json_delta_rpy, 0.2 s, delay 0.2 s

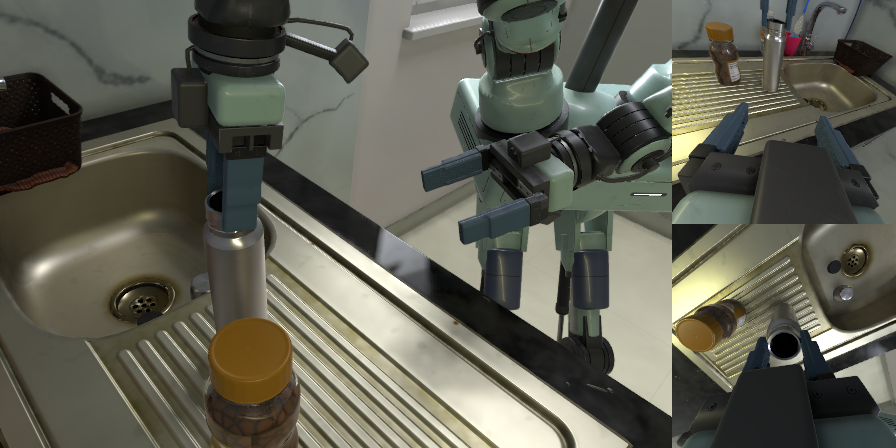R 357 -580 976, 1 -9 -100, -94 -35 2, 44. L 269 -346 918, 18 -94 -30, -98 -19 0, 94. Camera 740 -529 1235, -80 9 -59, 7 100 7

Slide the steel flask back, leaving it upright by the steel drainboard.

{"right": {"position": {"x": -0.8, "y": 0.0, "z": -4.9}, "grip": 0.36}}
